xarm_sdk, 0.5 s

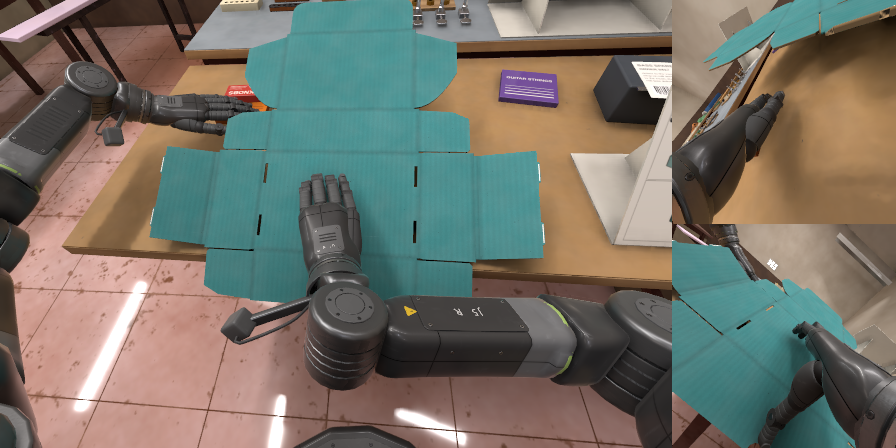R 423 183 794, 44 23 -87, 76 42 49, 96, tips 15 -37 106, 21 130 107, 4 130 108, -12 131 105, -31 125 83. L 593 495 770, 23 -14 -96, -60 76 -25, 30, tips 55 -104 74, 27 -143 97, 4 -154 102, -18 -145 98, -40 -123 86. Base. Head 21 41. Camera 185 34 1203, 53 27 -80, 35 -93 -8
right.set_servo_cartesian([423.1, 183.5, 793.8, 150.5, 0.5, 118.5])
right.set_gripper_position(850)
right.move_thumb(14.8, -37.1, 106.1)
right.move_index(20.9, 130.0, 107.3)
right.move_middle(4.2, 130.3, 108.4)
right.move_ring(-12.4, 130.8, 104.7)
right.move_little(-31.0, 125.2, 83.2)
left.set_servo_cartesian([592.7, 495.1, 770.3, -165.4, 5.0, -140.3])
left.set_gripper_position(262)
left.move_thumb(55.5, -103.7, 74.4)
left.move_index(27.1, -143.0, 96.6)
left.move_middle(4.4, -153.7, 101.6)
left.move_ring(-17.6, -144.5, 97.6)
left.move_little(-40.3, -122.6, 85.6)
base.move(0.0, 0.0, 0.0)
head.move(21.1, 41.0)

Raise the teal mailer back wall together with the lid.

right.set_servo_cartesian([424.5, 183.1, 792.5, 150.2, 0.6, 118.5])
right.move_thumb(14.2, -35.8, 106.6)
right.move_middle(4.3, 130.4, 108.3)
right.move_ring(-12.4, 131.0, 104.6)
right.move_little(-31.2, 124.9, 83.5)
left.set_servo_cartesian([640.9, 383.9, 771.8, -167.9, 5.7, -158.6])
left.move_thumb(55.9, -103.6, 74.6)
left.move_index(26.7, -142.2, 97.3)
left.move_ring(-17.5, -144.3, 98.0)
left.move_little(-40.3, -122.7, 85.5)
base.move(0.0, 0.1, 0.0)
head.move(20.9, 41.1)
